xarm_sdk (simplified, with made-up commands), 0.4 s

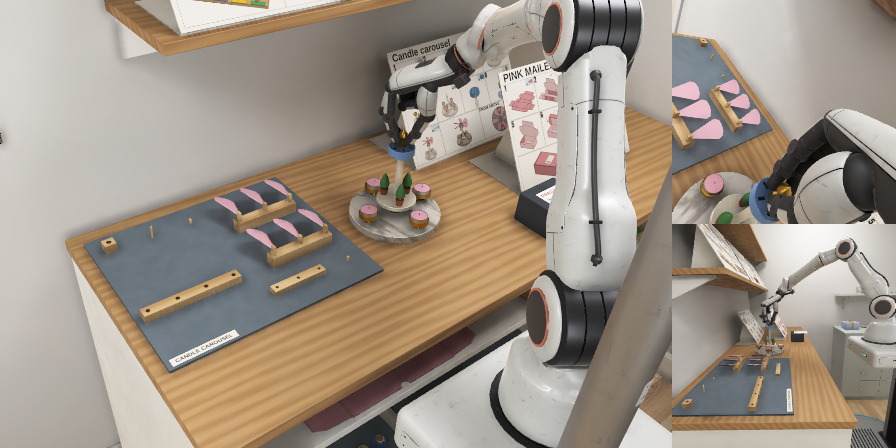R 670 -249 214, 5 0 -100, 90 44 5, 4, tips 22 54 176, 33 78 178, 8 81 178, -14 61 80, -31 59 72. Base. Camera -215 617 898, 63 -49 -60, -59 -80 4
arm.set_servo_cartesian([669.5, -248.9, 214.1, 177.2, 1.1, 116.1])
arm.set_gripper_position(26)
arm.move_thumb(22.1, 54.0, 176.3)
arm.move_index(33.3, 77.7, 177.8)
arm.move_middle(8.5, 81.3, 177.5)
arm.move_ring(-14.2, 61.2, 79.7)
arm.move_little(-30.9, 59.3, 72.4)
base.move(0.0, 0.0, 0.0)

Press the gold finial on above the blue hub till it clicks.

arm.set_servo_cartesian([669.7, -249.0, 210.8, 177.2, 1.1, 116.1])
arm.set_gripper_position(0)
arm.move_thumb(22.1, 55.5, 175.9)
arm.move_index(33.4, 77.2, 177.3)
arm.move_middle(8.5, 80.8, 177.0)
arm.move_ring(-14.6, 61.0, 79.8)
arm.move_little(-30.1, 59.1, 73.0)
